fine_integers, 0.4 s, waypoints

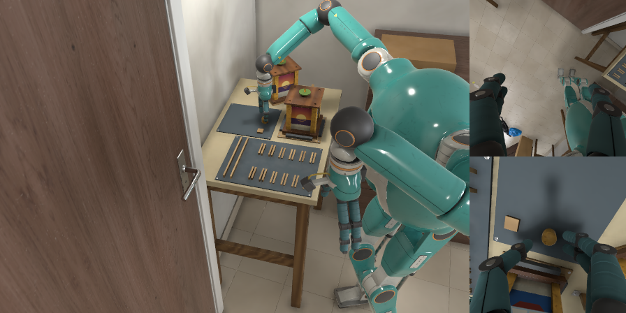R 347 -541 44, 1 0 -100, -10 -99 0, 47, tips 0 -33 146, 12 32 147, -12 32 147. L 398 351 417, 0 -1 -100, 0 -100 1, 126, tips 0 75 145, 12 -74 147, -12 -74 147. Base. Camera 671 896 1111, -10 -74 -66, -98 17 -5
34696,-54082,4400,-31329,1581,-82,4705,0,-3258,14592,1152,3152,14685,-1151,3161,14703,39828,35136,41734,31344,16,67,12610,0,7514,14544,1152,-7403,14656,-1151,-7404,14656,0,0,0

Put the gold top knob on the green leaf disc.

34710,-54202,3175,-31365,640,-90,4057,0,-2758,14492,1152,2752,14585,-1152,2761,14603,39838,35128,41712,31345,14,57,12610,0,7514,14544,1152,-7403,14656,-1151,-7404,14656,4,12,-2
